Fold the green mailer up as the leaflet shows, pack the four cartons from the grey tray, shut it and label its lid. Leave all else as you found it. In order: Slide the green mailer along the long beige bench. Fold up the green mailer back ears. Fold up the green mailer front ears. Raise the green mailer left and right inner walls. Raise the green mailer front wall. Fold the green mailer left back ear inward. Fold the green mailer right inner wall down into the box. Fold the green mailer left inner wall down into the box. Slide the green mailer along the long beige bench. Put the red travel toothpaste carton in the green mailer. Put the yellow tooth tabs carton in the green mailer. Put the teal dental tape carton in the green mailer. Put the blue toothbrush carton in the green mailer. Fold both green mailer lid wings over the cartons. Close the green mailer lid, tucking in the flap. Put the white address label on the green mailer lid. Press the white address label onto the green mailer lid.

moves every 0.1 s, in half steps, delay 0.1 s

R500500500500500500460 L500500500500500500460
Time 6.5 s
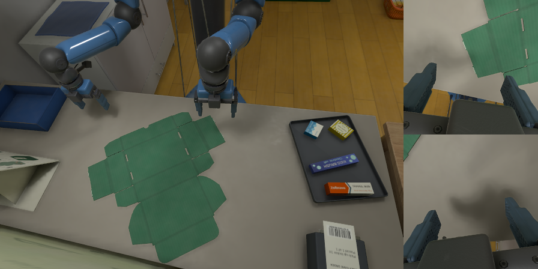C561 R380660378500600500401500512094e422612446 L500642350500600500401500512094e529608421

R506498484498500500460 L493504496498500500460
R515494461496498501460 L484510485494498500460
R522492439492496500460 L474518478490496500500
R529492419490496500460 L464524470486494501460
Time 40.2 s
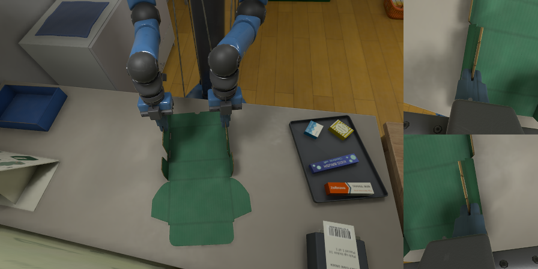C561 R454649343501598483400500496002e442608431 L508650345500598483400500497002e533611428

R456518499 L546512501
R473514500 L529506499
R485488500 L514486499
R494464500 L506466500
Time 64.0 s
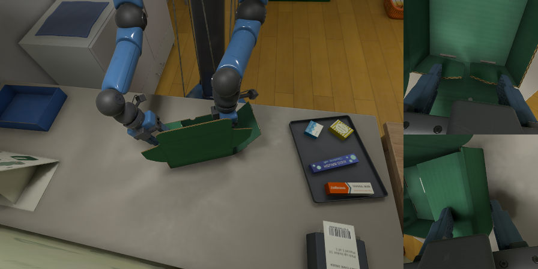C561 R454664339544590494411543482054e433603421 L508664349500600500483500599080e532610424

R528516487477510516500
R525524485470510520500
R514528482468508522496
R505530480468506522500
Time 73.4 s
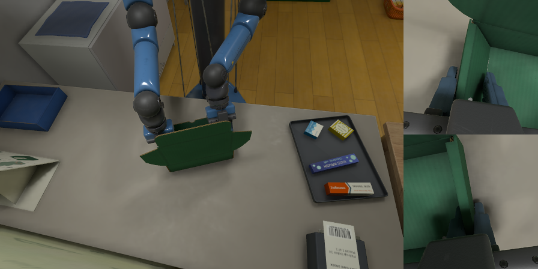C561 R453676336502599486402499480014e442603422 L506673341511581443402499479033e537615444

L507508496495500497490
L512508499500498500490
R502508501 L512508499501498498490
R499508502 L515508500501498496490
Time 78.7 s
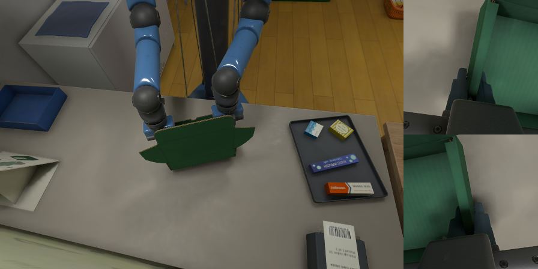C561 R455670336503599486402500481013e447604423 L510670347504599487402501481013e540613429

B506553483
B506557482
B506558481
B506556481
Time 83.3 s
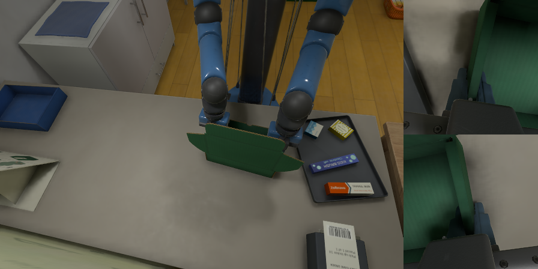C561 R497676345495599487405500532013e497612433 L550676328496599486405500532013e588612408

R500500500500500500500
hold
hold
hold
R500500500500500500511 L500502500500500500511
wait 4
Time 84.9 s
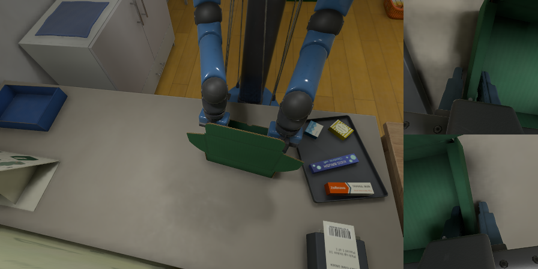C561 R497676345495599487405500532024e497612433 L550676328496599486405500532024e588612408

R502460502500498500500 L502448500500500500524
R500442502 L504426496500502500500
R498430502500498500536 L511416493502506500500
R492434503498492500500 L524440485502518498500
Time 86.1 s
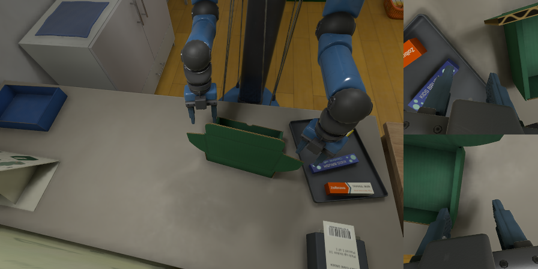C561 R489651350501597477400500496060e494614440 L569657315495600493433502574048e591609397

R479486512494474501500 L546500469500534496500
R478484514494474501500 L546500469502534496500
R478484514494474501500 L544502471502534496500
R479486512494474503500 L544502471502534496500
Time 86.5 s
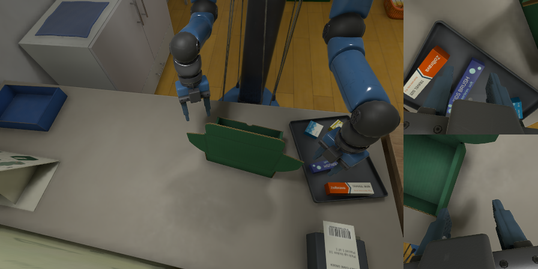C561 R484647353505596473403498476060e493615444 L579658308496600496455502589048e593606390

R481486512494474503500 L546500469502534496500
R481484512494474501500 L546500469500536496500
R479484512494474501500 L546502471500536496500
R478486514494474501500 L546502469502534496500
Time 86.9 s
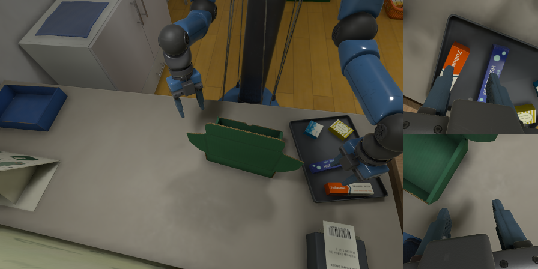C561 R480645355509595470409495459060e492615446 L588658302497600498477501597048e596602383

R480486514494474501500 L544506469502532496500
R483486512496476502500 L533524478500524498500
R485488510496480502500 L519540488500516498500
L509530495500508498500
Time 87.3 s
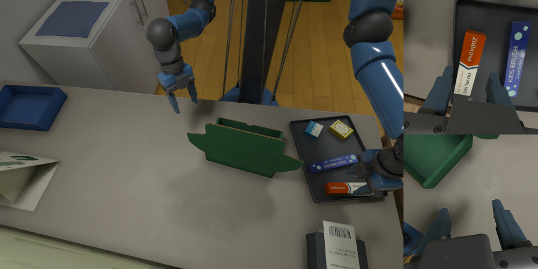C561 R475641358514594468420492441060e491616447 L597662296499600500502500600048e599597376

R498498502500498500500 L502510498
hold
hold
L502514500
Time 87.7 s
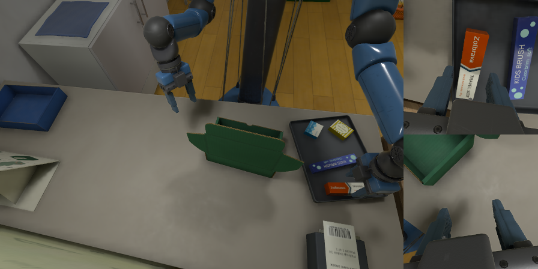C561 R474641358515593468422491439060e491616447 L598665295500600500504500600048e599596374

L504530500500498500500
L504534500
L502534502500498500497
L502528502500500500496
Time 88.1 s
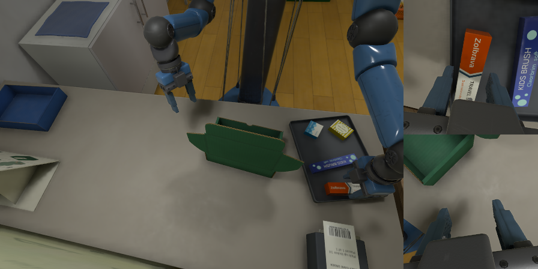C561 R474641358515593468421491439060e491616447 L599671295500600500503500600048e599595373

L500518500
L500508500
L500502500500500500497
hold
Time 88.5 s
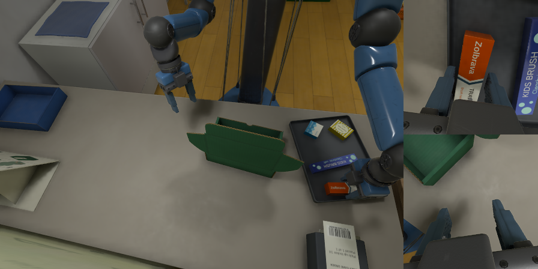C561 R474641358515593468421491439060e491616447 L599675295500600500503500600041e599593372

L500498500500500500497
hold
hold
L500500502500500500497
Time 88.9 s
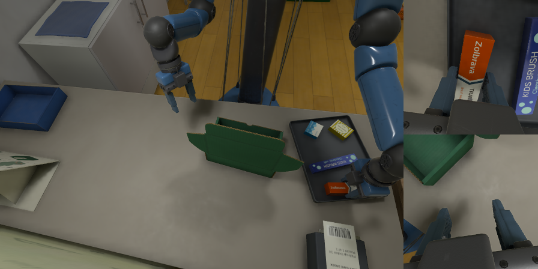C561 R474641358515593468421491439060e491616447 L599675295500600500503500600038e600593372

hold
L500500500500500500497
hold
L500496500
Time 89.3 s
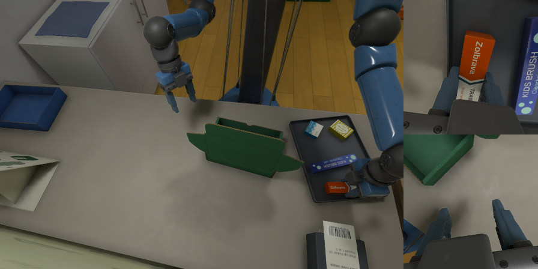C561 R474641358515593468421491439060e491616447 L599675295500600500503500600033e599593372

L500482500500500500497
L498462502
L493434507498500500496
L484416516500502500508
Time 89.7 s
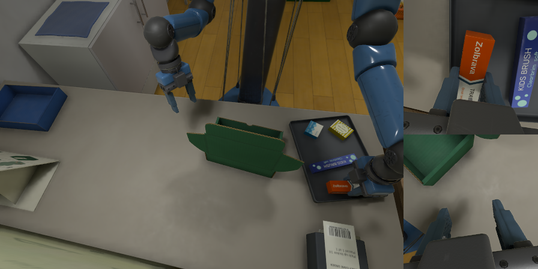C561 R474641358515593468421491439060e491616447 L599671295500600500503500600033e599595373

L463432538502506500500
L443458560500508500500
L431478571500508500500
L426488570502510500500
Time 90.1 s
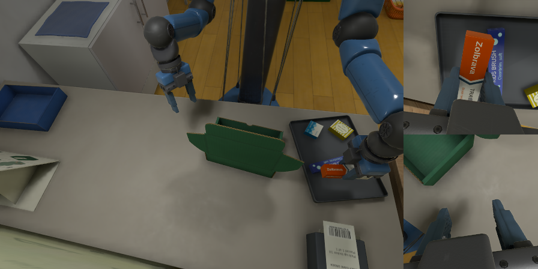C561 R474641358515593468421491439060e491616447 L589656305500600499508501600032e596602383

L420494565502510500500
L417496559502510502500
L413498552502510502500
L410498546500510500500
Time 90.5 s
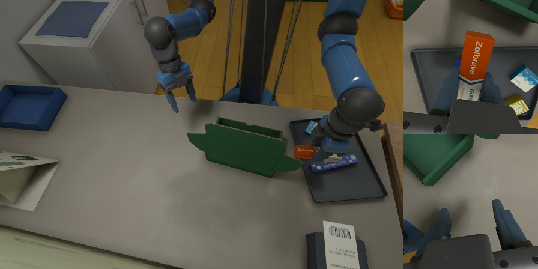C561 R474641358515593468421491439060e491616447 L571655319500600500515500599032e591608395

L406500544500510500500
L406500544500510500500
L407498542500510502500
L409500542502510502500
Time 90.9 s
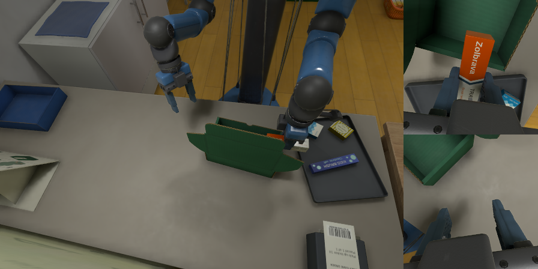C561 R474641358515593468421491439060e491616447 L551655329501600500523500597032e585609400

L409500542502510500500
L411498542500510500500
L423500535500510502500
L442500528500508502500
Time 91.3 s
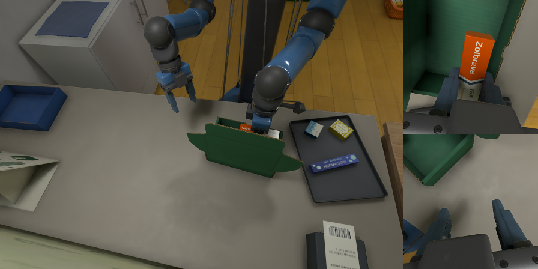C561 R474641358515593468421491439060e491616447 L531655338500600500530500595032e578608402

L470498515
hold
hold
hold
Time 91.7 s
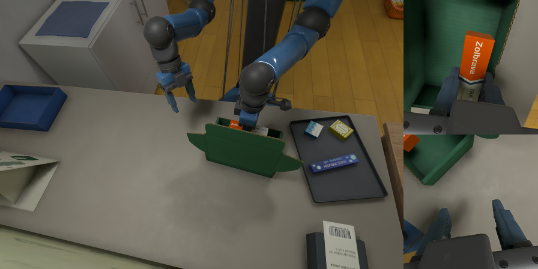C561 R474641359515593468421491439060e491616447 L525655341500600500533500594032e575608402

L500500500
hold
L498508502
L498526502500498500500
L496548502
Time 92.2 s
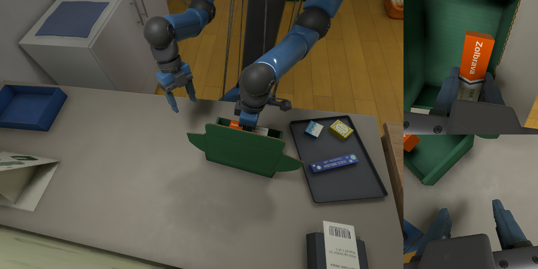C561 R474641358515593468421491439060e491616447 L525655341500600500533500594032e575608402

L498564502
L498566500
L500558500
L500542500
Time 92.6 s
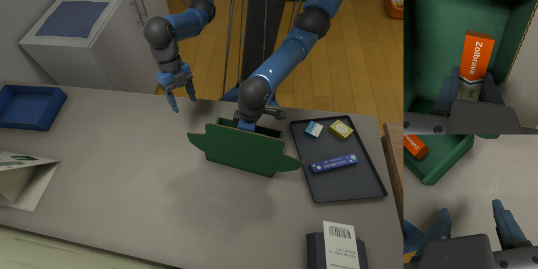C561 R474641358515593468421491439060e491616447 L524667341500600500532500595032e575608403

L500524500
L500510500500500500510
L500506502500500500508
L500502500
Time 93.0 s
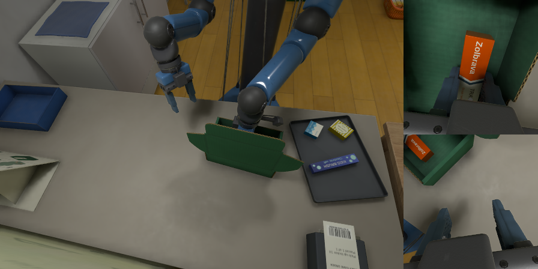C561 R474641358515593468421491439060e491616447 L524675341500600500532500595032e575608402

hold
hold
hold
hold
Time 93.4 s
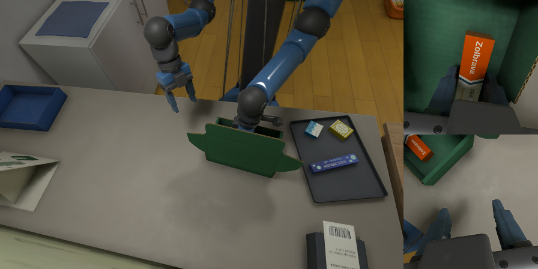C561 R474641358515593468421491439060e491616447 L524675341500600500532500595040e575608402

hold
L500472500
L502442500500500500535
L508422501500496500500
L520416502500492500500
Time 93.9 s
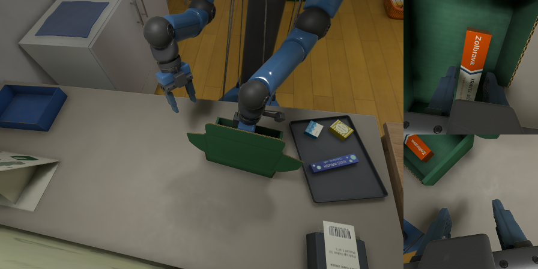C561 R474641358515593468421491439060e491616447 L524667341500600500532500595040e575608403

L554442506500482502500
L588478508499470506500
L604498510499464506500
L606502510499464506500
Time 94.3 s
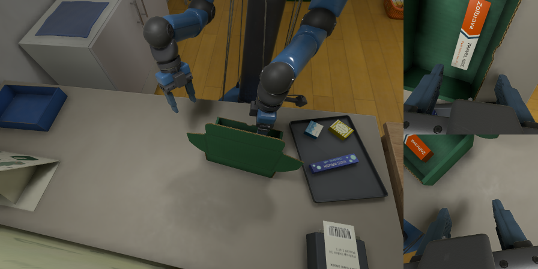C561 R474641358515593468421492439060e491616447 L538657342496600499515502599075e582611407

L604504510499466506500
L602504508500466504500
L600502507500464504500
L600502507499464506500
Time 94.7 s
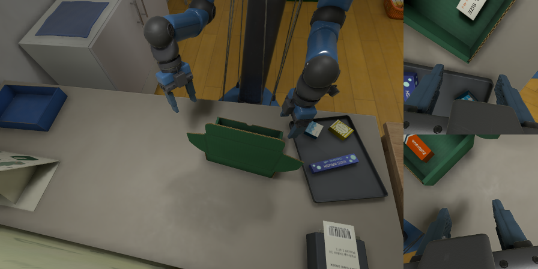C561 R474641358515593467421491439060e491616447 L561657344492600497488502599075e594615418

L602504508499464506500
L604504508500464504500
L604502508500466504500
L602502508498466504500
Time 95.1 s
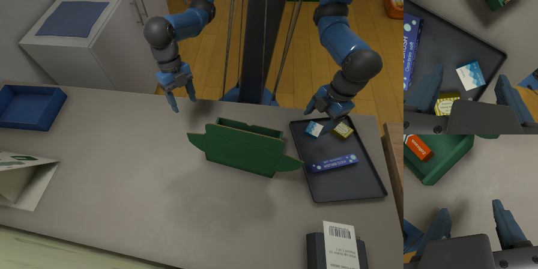C561 R474641358515593467421491439060e491616447 L581658346489599494464502593075e599616427

L600504507498464504500
L596508507500466504500
L572526504500476504500
L542544503500486502500
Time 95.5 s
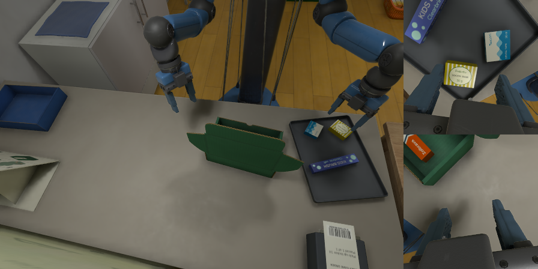C561 R474641359515593467421491439060e491616447 L605659348486598489439500579075e600617431

L516534502
hold
L500500498
hold
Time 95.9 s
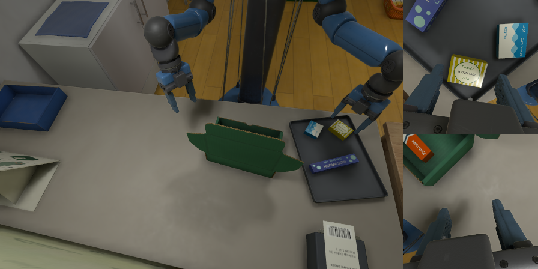C561 R474641358515593468421491439060e491616447 L609665348486598489435500576075e600617432

hold
hold
L500512500500502500500
L500526500500506500500
L500534500500506500500
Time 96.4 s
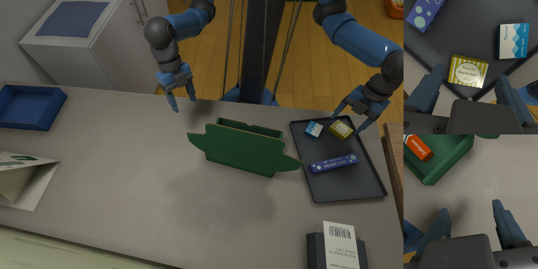C561 R474641358515593468421491439060e491616447 L609666348486598489436500577075e600617432

L502536498500504500500
L502532498
L500530500500500500497
L500524502500500500496
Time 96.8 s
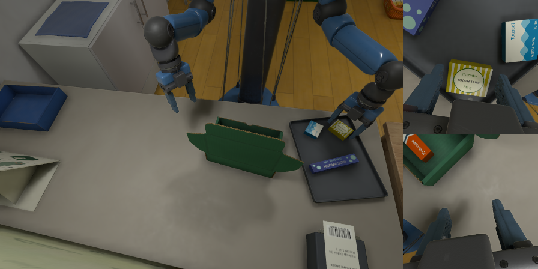C561 R474641358515593468421491439060e491616447 L609674347486598490439500579075e600617432

L500518502
hold
L500502500
L500500500498500500497
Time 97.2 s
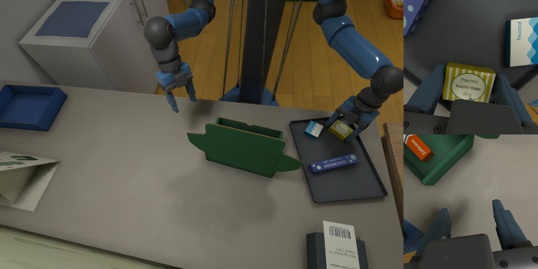C561 R474641358515593468421491439060e491616447 L609678348486598490439500579071e600617432

hold
hold
hold
L500498500500500500497
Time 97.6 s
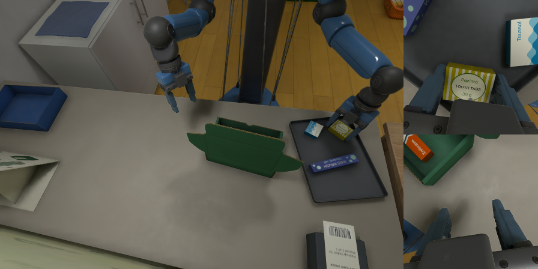C561 R474641358515593468421491439060e491616447 L609678348486598489439500579068e600617432

L500498500500500500496
hold
L500500500500500500497
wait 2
L500492500
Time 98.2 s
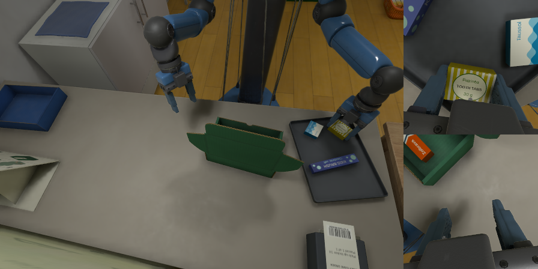C561 R474641358515593468421491439060e491616447 L609678348486598489439500579062e600617432

L500474500502500500497
L498450500500500500496
L494422499500500500508
L476418497500496500500
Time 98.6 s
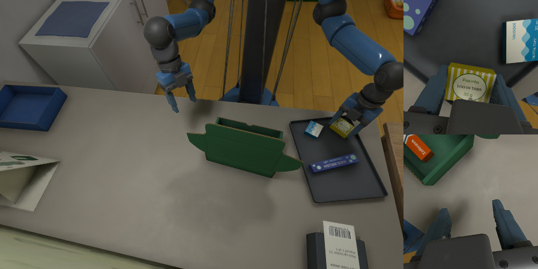C561 R474641358515593468421491439060e491616447 L609672347486598489439500579061e600617432

L447434492500492500500
L423460487502488500500
L409484486502486500500
L403498483500484502500
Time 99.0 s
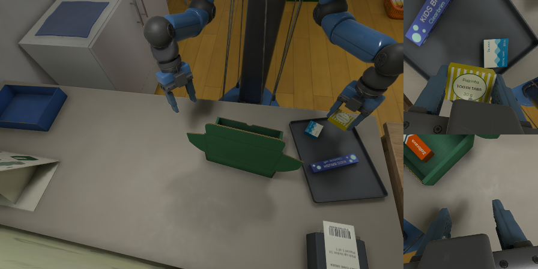C561 R474641359515593467421491439060e491616447 L601658346487598488435501576061e600617431

L403500483498484502500
L403500485500484502500
L403500485500484502500
L403500483500484500500
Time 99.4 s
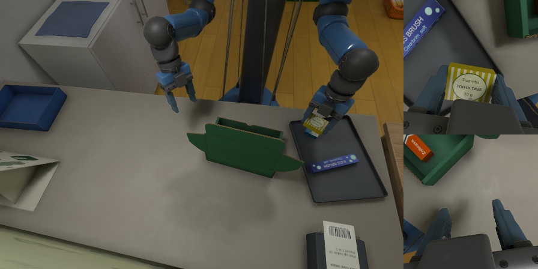C561 R474641358515593468421491439060e491616447 L577657342489599487425500566061e599616427

L403500483500484500500
L403500483500484502500
L403500483500484502500
L405498485500484502500
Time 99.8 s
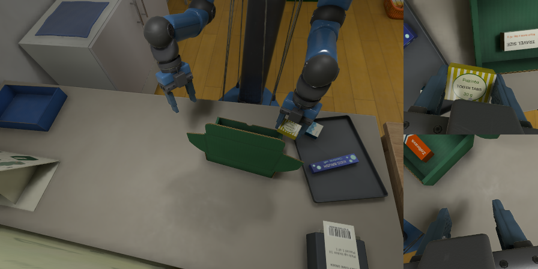C561 R474641358515593468421491439060e491616447 L558658339491599486418501558061e593615419

L405498485500484502500
L405498485500486500500
L405498485500486500500
L403498485500484502500
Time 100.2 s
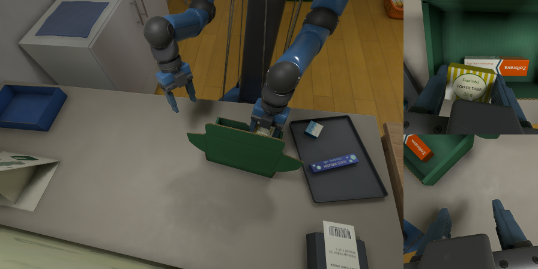C561 R474641358515593468421491439060e491616447 L534658335492599485411500546061e584612409

L403500483500484502500
L415498486500486500500
L429498490498488500500
L453498493498492502500
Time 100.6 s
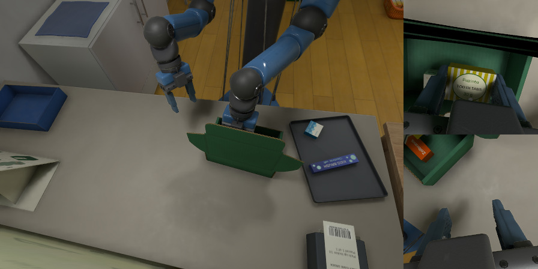C561 R474641358515593468421491439060e491616447 L513658332494599484406500535061e570605400

L482498498
hold
hold
hold
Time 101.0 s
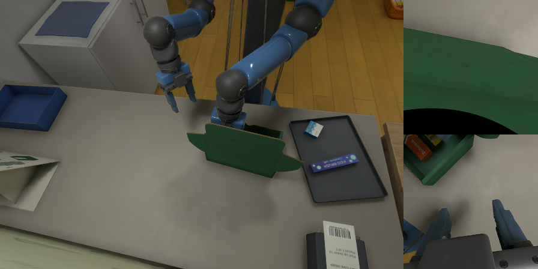C561 R474641358515593468421491439060e491616447 L507658331494598483405500532061e566603398

hold
L500518500
L500540500
L500558500
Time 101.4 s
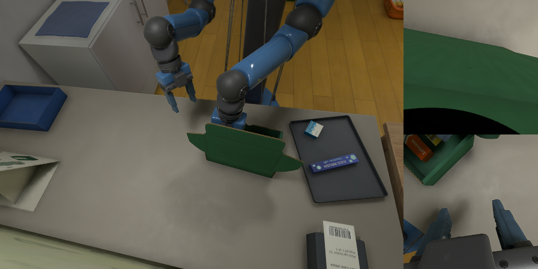C561 R474641358515593468421491439060e491616447 L507659331494598483405500532061e566603398

L500566500
L500562500
L500550500500500500500
L500532500
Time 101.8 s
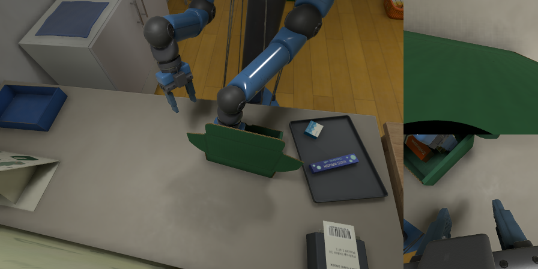C561 R474641358515593468421491439060e491616447 L507673331494598483405500532061e565602397

L500518502500500500510
L500508502500500500508
L500504500
hold
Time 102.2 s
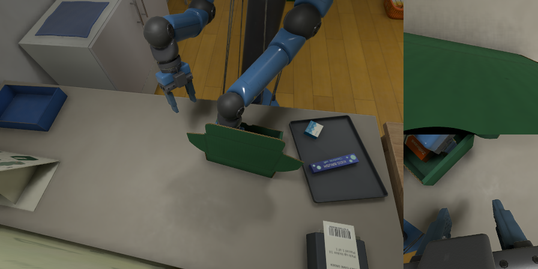C561 R474641358515593468421491439060e491616447 L507678331495598483405500532061e564601396

L500500500
hold
hold
hold
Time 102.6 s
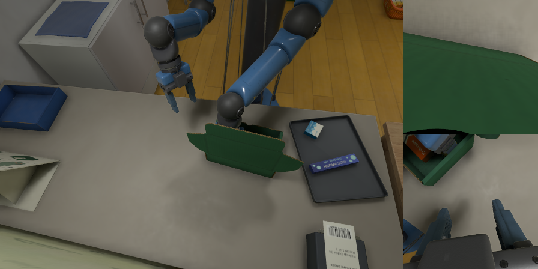C561 R474641358515593468421491439060e491616447 L507678331495598483405500532069e564601396

hold
hold
L500474500
L500444500
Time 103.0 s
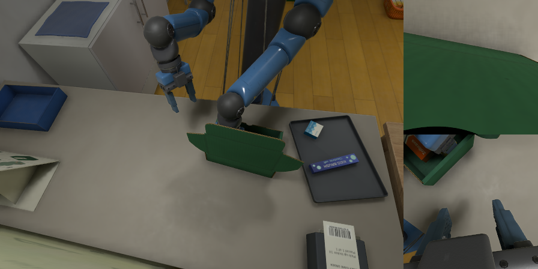C561 R474641359515593468421491439060e491616447 L507678331495598483405500532069e564601396

L502420500
L510410503500500500490
L539430511500504500500
L573460516500510500500
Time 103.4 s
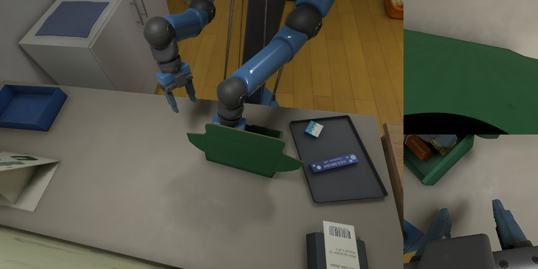C561 R474641358515593468421491439060e491616447 L507662331494598483405500532069e567603398

L594486521502512500500
L600500522502510498500
L602504524500512498500
L602504524500512498500
